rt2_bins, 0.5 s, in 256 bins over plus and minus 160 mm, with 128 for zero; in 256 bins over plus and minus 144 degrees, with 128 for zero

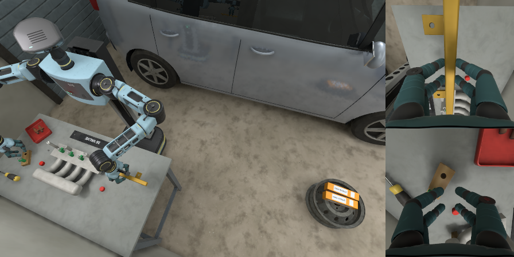R 492 -345 913, 0 3 -100, -93 37 2, 19, tips 18 -18 131, 19 18 131, -19 18 131, -19 -17 131. L 420 399 1017, 0 0 -100, 100 -1 0, 13, tips 19 15 131, 19 -14 131, -19 -14 130, -19 15 131. Base. Camera 511 877 1950, -42 -21 -88, -34 94 -6

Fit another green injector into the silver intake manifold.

0 149 136 130 127 128 128 210 128 128 128 128 128 128 128 128 128 128 128 128 128 128 128 128 128 128 255 128 128 128 128 128 128 128 128 128 128 128 128 128 128 128
